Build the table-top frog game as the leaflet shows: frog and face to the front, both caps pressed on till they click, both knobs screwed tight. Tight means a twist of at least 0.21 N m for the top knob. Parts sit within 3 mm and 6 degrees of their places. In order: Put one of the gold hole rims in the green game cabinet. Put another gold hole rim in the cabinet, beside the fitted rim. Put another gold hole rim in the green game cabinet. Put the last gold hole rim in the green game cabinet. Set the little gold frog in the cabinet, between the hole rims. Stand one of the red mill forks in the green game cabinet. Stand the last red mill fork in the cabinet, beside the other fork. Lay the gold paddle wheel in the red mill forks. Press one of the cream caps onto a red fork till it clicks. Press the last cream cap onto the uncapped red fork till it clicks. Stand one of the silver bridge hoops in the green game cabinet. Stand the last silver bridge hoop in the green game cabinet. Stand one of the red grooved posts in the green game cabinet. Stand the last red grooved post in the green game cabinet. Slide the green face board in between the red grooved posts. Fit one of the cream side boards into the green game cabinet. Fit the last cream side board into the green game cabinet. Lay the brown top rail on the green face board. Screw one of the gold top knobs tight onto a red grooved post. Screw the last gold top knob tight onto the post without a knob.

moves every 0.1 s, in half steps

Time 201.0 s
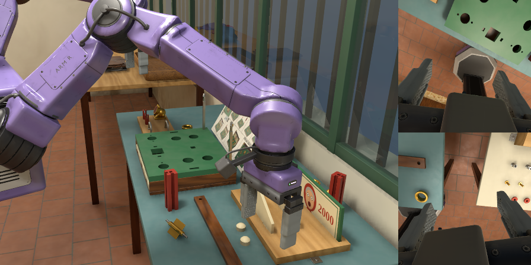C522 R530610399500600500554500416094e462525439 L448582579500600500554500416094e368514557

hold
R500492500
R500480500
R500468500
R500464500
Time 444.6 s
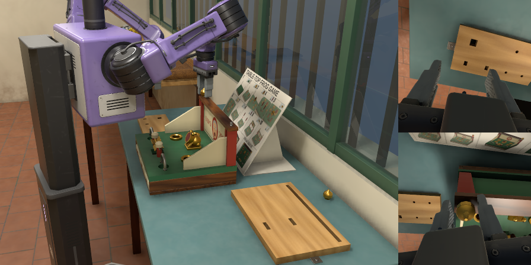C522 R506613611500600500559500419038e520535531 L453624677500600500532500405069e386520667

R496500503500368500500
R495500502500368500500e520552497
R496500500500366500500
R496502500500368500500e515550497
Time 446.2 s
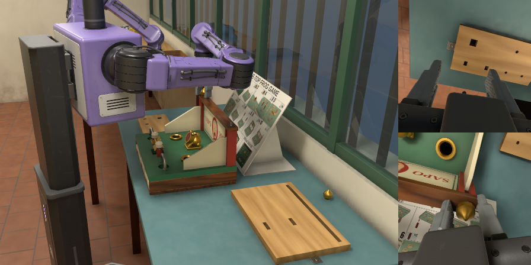C522 R505613609499600500426500568038e526570529 L453624677500600500532500405069e386520667

R504498497501368498500e491548504
R503500499500382500500
R500500500500460500500
R498500499500548500486e504484497
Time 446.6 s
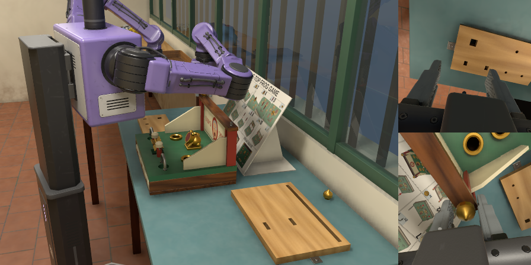C522 R505613609500600500400500507038e525577530 L453624677500600500532500405069e386520667

R497500501500612500500
R496500500500630500500e507456499
R496500503500634500500
R496500503500634500500e504450500
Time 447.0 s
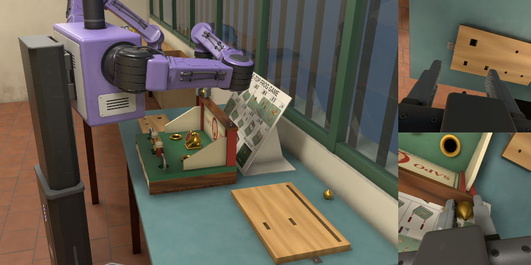C522 R504613609500600500431500572028e526570529 L453624677500600500532500405069e386520667

R498500504500634500500e504450502
R498500504500632500500
R498500504500632500500e498456504
R500500504500632500500
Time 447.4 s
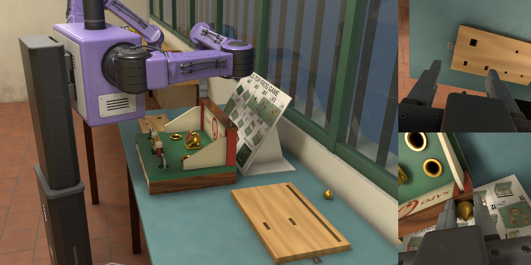C522 R504613610500600500507500600028e526560529 L453624677500600500532500405069e386520667

R500500504499634502500e495458506
R501500503499634502500
R503498504500632500500e492454503
R504498502500632500500
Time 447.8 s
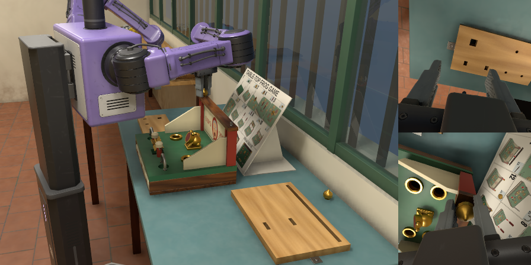C522 R505613611500600500579500561028e525552530 L453624677500600500532500405069e386520667

R504498502500632500500e489456503
R504498502500634500500
R504498500500632500500e484452505
R504498500500632500500
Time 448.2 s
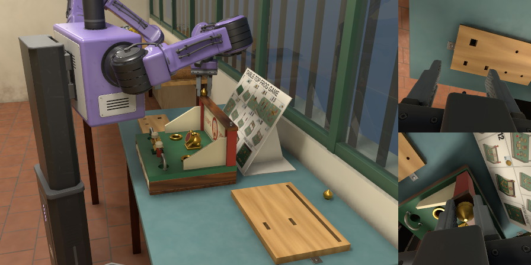C522 R505613611500600500598500482028e523543530 L453624677500600500532500405069e386520667

R503498499500632500500e480452503
R504498497500634500500
R502498496500634500500e477454506
R502498496500632500500
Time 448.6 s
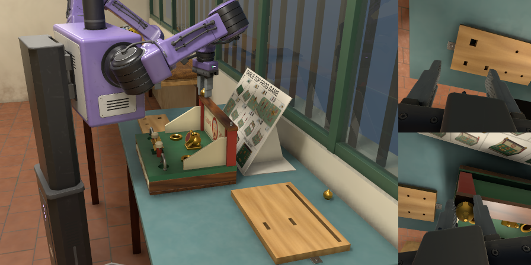C522 R506613610500600500553500415028e519534531 L453624677500600500532500405069e386520667

R502498496500632500500e471452508
R500498496500632500500
R500498496500632500500e462452512
R499498497500618500500
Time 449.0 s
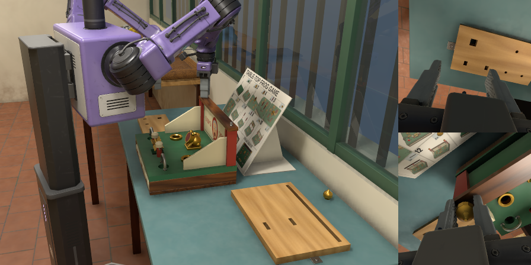C522 R506613610500600500473500404028e513525533 L453624677500600500532500405069e386520667

R500498500498540499500e489488503
R501498503498452499515
R501498503500388500511e538544488
R501500503500368500500
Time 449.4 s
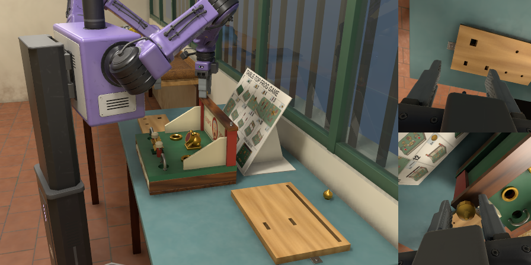C522 R506613610500600500479500402038e513526533 L453624678500600500532500405069e386520667

R501500503500366500500e538554488
R498500504500368500500
R498500504500368500500e531554492
R496500503500368500500
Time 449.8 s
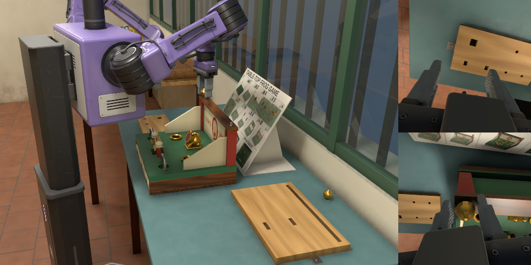C522 R506613611500600500559500419039e519535531 L453624677500600500532500405069e386520667

R496500503500368500500e523552494
R496500503500368500500
R496500500500368500500e518552496
R496500500500368500500e516550495
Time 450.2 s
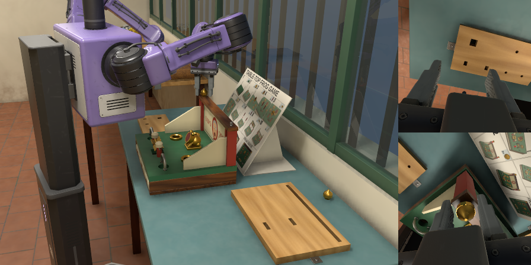C522 R505613611500600500599500489039e523544530 L453624677500600500532500405069e386520667

R495502497500368500500e515554497
R496500498501366498500
R497500496501366498500e509550500
R497500496500368500500
